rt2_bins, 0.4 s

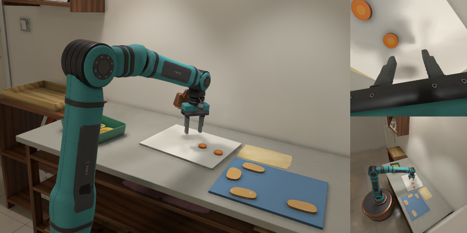R 658 -163 85, 0 0 -100, -71 71 0, 53. Camera -574 -574 600, 87 35 -33, 40 -92 7

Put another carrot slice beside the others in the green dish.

0 135 104 128 128 128 128 133
